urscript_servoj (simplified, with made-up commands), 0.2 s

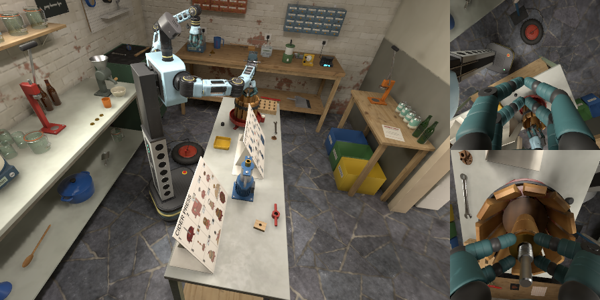R joints 84 22 -80 64 -98 94 71, 583 -134 226, 0 0 -100, -87 50 0, 21, tips 19 -18 109, 19 19 110, -19 20 109, -19 -22 109. L joints 139 60 -98 107 -55 115 73, 363 262 492, 0 0 -100, 94 34 0, 0, tips 19 5 130, 19 -8 131, -19 -6 130, -19 7 130. Torso joints 812. Base. Camera -385 -1316 1022, 42 62 -66, 85 -52 6
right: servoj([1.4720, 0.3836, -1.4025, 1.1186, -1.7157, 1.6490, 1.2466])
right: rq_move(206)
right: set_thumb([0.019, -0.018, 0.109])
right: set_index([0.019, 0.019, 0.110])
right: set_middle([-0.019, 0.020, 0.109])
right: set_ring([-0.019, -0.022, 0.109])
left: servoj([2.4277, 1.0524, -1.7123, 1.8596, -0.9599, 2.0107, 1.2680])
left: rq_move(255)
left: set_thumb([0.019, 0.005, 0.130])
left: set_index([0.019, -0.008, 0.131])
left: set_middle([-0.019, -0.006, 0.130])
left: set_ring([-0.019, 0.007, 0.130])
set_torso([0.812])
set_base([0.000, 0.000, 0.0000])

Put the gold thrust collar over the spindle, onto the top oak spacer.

right: servoj([1.4705, 0.3869, -1.4026, 1.1231, -1.7162, 1.6479, 1.2480])
right: rq_move(202)
right: set_thumb([0.019, -0.020, 0.109])
right: set_index([0.019, 0.021, 0.110])
right: set_middle([-0.019, 0.022, 0.109])
right: set_ring([-0.019, -0.024, 0.109])
left: servoj([2.4284, 1.0528, -1.7119, 1.8606, -0.9593, 2.0108, 1.2688])
left: set_thumb([0.019, 0.003, 0.130])
left: set_index([0.019, -0.005, 0.130])
left: set_middle([-0.019, -0.003, 0.129])
left: set_ring([-0.019, 0.003, 0.129])
set_base([0.000, 0.000, -0.0004])
